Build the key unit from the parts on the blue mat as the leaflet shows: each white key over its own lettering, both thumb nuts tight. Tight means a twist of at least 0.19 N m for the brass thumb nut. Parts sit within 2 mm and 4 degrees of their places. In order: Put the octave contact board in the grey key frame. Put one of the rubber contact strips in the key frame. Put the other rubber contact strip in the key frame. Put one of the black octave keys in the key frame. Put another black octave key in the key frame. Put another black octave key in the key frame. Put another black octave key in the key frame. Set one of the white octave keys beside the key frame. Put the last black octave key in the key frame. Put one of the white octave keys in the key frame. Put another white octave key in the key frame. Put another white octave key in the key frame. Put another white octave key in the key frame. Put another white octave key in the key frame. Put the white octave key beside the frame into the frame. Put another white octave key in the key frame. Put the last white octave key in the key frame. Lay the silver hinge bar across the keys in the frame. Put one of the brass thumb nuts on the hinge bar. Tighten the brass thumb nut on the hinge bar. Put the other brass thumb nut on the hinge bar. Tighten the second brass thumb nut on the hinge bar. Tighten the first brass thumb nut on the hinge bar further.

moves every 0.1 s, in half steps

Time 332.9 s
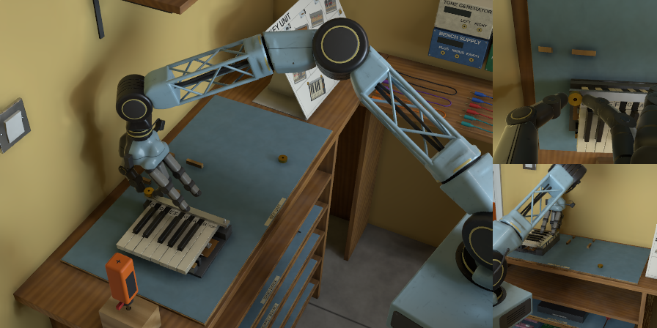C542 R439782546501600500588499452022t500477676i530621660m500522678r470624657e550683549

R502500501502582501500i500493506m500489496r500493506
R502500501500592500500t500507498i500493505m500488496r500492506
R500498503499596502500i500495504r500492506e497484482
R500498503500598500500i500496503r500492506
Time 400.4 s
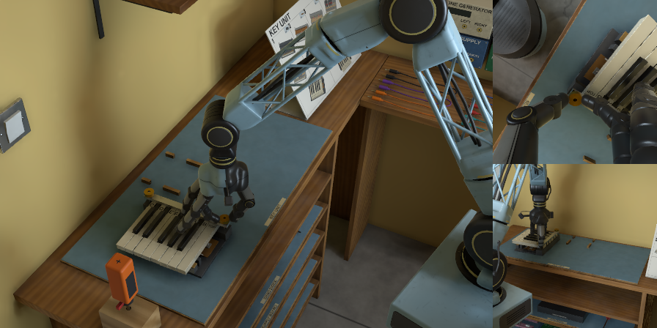C542 R487783523500600500400500490020t500478675i530606672m500521678r470595677e575638514

R501496498500598500500
R500496497500596500500
R500498497500596500500
R500498497500598500500
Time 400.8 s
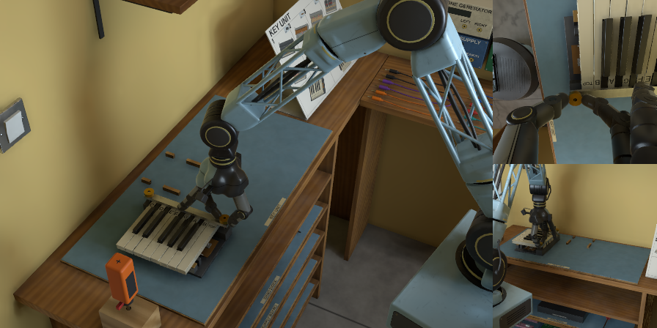C542 R487783523500600500421500562020t500478675i530606672m500521678r470595677e573637507

R500498497500598500500
R498496499502598501500
R498496499502598501500
R497496497500598500500
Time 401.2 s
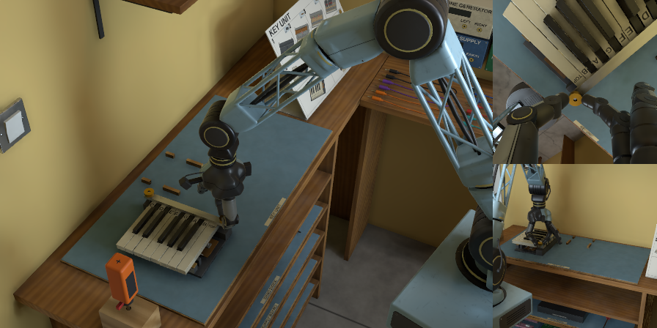C542 R487782523500600500479500598020t500478675i530606672m500521678r470595677e571636499

R497498497500596500500
R498498499500596500500
R498498499502598501500
R497498500500598500500
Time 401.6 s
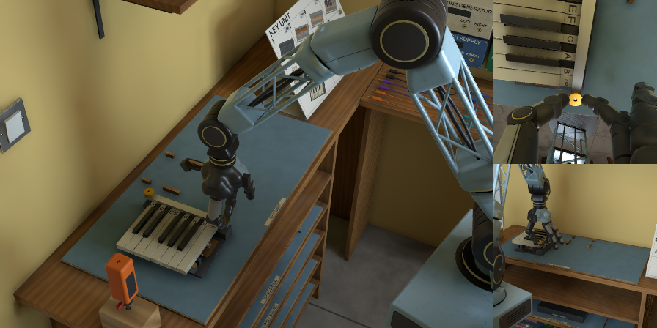C542 R487782523500600500545500589020t500478675i530606672m500521678r470595677e568636493

R497498500500598500500
R497498500500598500500e490502472
R498498499502592501500
R497498500500560500500
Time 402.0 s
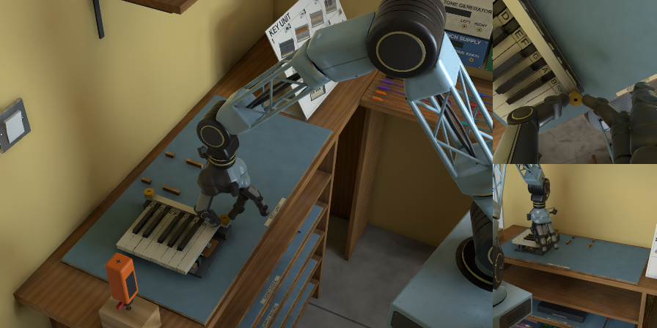C542 R486782523500600500590500543020t500479675i530606672m500522678r470595677e566636487

hold
hold
hold
R500498500503492500500t500504498i500502499m500490497
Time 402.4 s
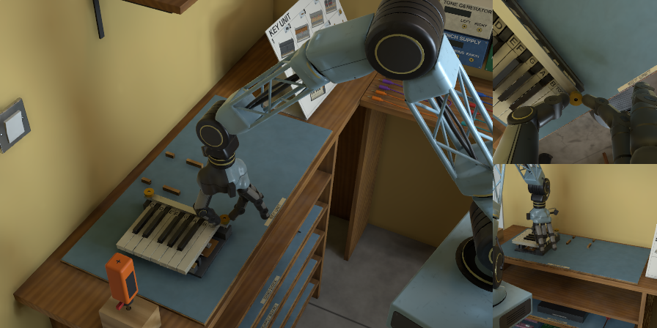C542 R486782523500600500592500539020t500479675i530606672m500522678r470595677e565637486

R500496500501482498500t500501499i500501500m500497499
R500492500500452500500t500499500m500501500
R502490501500424500500
R502492501500406500500
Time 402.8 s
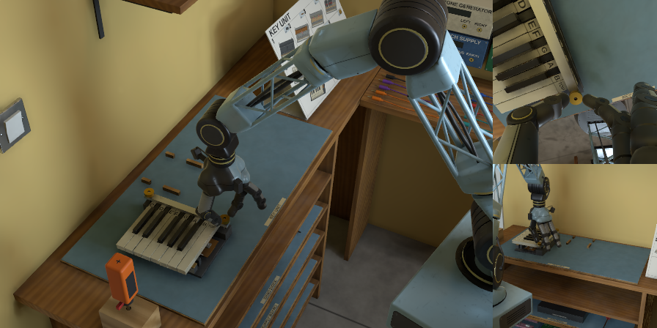C542 R486781523500600501571499570021t500479675i530606672m500523678r470595677e567636488

R503496500500404500500t500498500m500501500
R502500501498404499500t500496500i500502499m500503500r500502499
R502500501498404499500t500493501i500507495m500505500r500511494
R500500500500404500500t500493501i500512491r500517491
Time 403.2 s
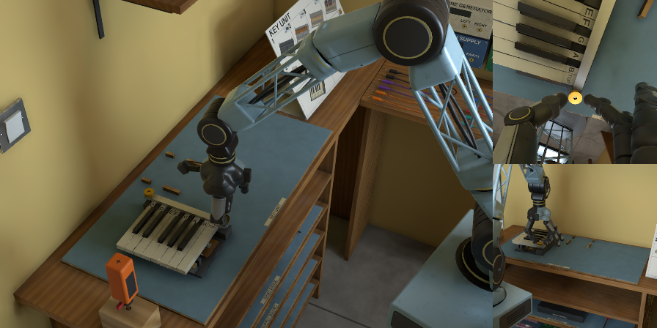C542 R487781523500600501511499599029t500474675i530609670m500527678r470600674e569635494

R500500500500404500500i500513491r500519488
R502500501500406500500i500511492r500516489
R502500501498406499500t500498500i500508493r500513490
R502500501498406499500r500509493
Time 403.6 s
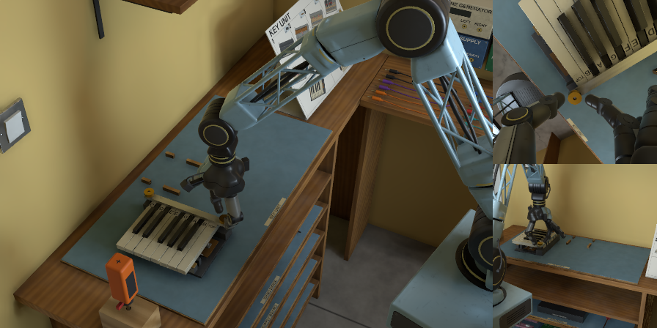C542 R487781523500600500448500585034t500470676i530622660m500528678r470620661e571636500

R502500501500404500500r500506495
R500500500500404500500i500502498e511504539
R500500500500406500500
R500500503498406499500
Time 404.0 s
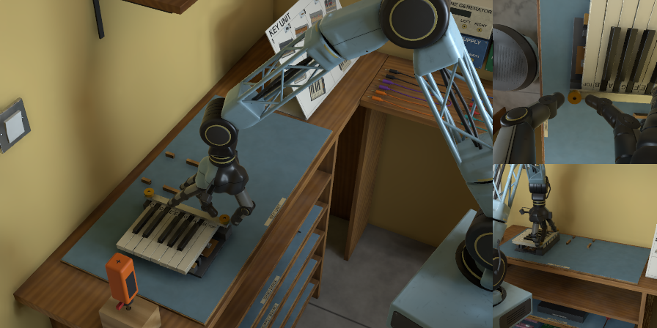C542 R487781523500600501406500534035t500470676i530624657m500528678r470624657e574636507

R500502500498406499500
R500500500500406500500
R500500500500406500500
R502500501500406500500
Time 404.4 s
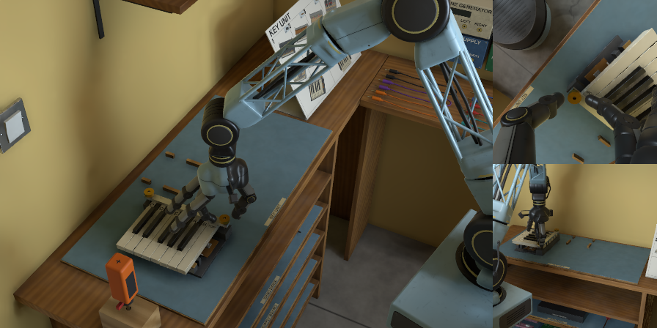C542 R487781523500600500405500469035t500470676i530624657m500528678r470624657e576638514

R500502500498406499500
R500500500500406500500
R500500500500404500500
R500500500500404500500e512516547
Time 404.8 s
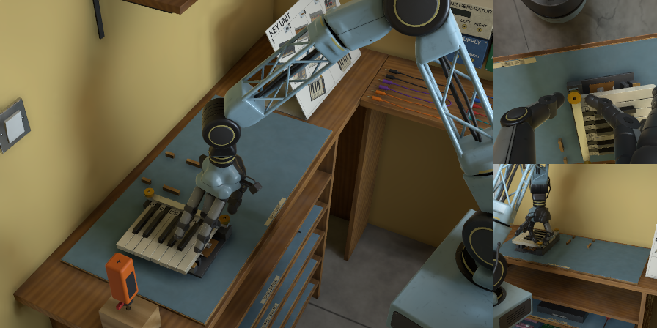C542 R487781523500600500445500417035t500470676i530624657m500528678r470624657e577640522

R500500500500406500500
R499500502500406500500
R500500500500406500500
R500502500500406500500
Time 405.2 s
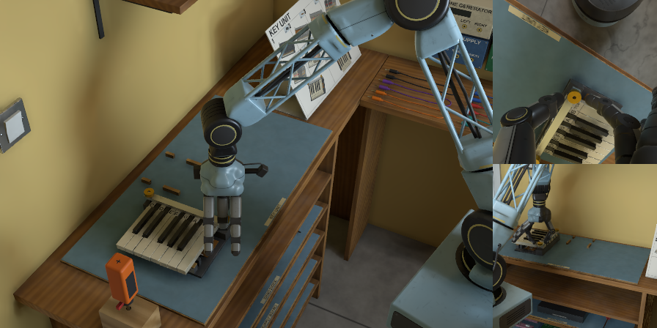C542 R487781523500600500508500400035t500470676i530624657m500528678r470624657e580643531

R502502501500406500500
R500502500500404500500
R500504500500404500500
R500506500500406500500
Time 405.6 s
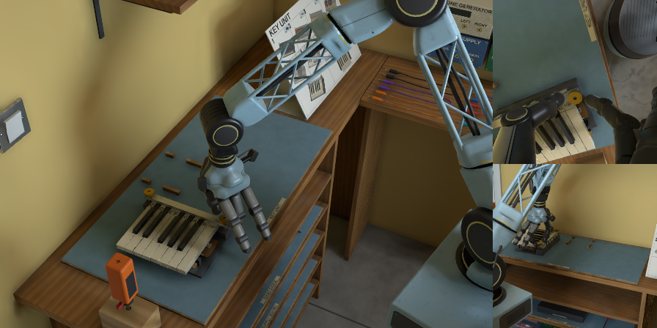C542 R487782523500600500568500427035t500470676i530624657m500528678r470624657e582648540

R500506500500412500500
R500504500500442500500e503526537
R500502500500476500500
hold
